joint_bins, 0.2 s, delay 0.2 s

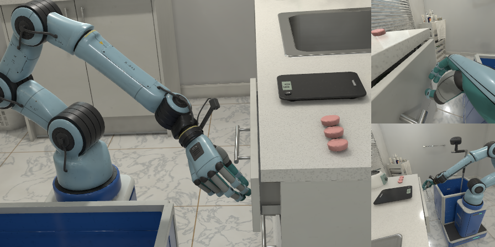R joints 108 -61 90 97 -87 25 158, 27 -471 8, -2 -66 -75, -100 -4 6, 29, tips 19 33 147, 28 81 148, 7 78 148, -12 48 77, -25 47 69. Camera -1082 -517 724, 89 14 -43, 11 -99 -9

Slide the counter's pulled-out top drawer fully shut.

127 135 128 123 112 127 143 76 128 128 128 128 129 128 128 128 128 128 128 128 128 128 128
